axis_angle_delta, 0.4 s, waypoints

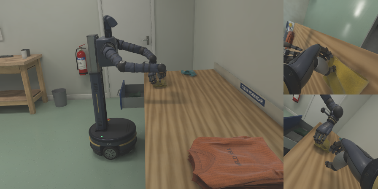R 535 -375 916, 1 37 -93, 4 93 37, 38, tips 15 20 124, 21 73 125, 4 74 125, -13 74 122, -28 76 109. L 480 -210 846, 29 7 -96, 39 90 18, 31, tips 15 -24 124, 21 -69 125, 4 -70 125, -12 -70 121, -27 -72 109. Base. Camera 479 -2319 1490, -5 94 -34, 100 4 -4

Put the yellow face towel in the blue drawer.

right position: 0.0 0.0 0.0; gripper: 3.8; thumb: 0.0 0.1 0.0; index: 0.0 0.0 0.0; middle: 0.0 0.0 0.0; ring: 0.0 0.0 0.0; little: 0.0 0.0 0.0
left position: -0.7 -2.4 0.3; gripper: 3.6; thumb: 0.0 0.3 0.0; index: 0.0 -0.4 0.0; middle: 0.0 -0.4 0.0; ring: 0.0 -0.3 0.0; little: 0.0 -0.3 0.0
base: 0.0 0.0 0.0
